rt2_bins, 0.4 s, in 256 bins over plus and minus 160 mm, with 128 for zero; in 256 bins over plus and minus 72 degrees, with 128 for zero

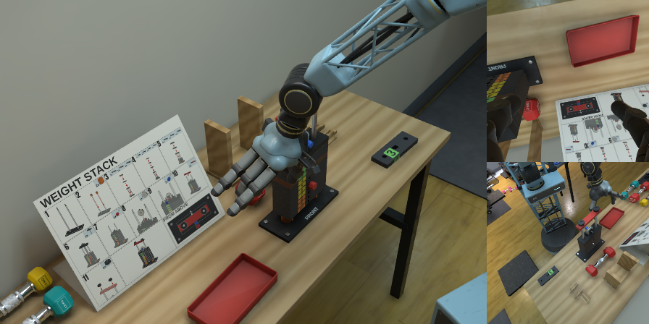R 604 324 245, 18 20 -96, -14 97 17, 124, tips 0 -76 176, 30 123 158, 0 71 178, -30 123 158. Camera -252 825 1186, 67 -35 -66, -49 -87 -4

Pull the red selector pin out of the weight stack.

0 133 63 97 133 105 137 91 128 135 128 128 128 128 128 117 128 128 128 128
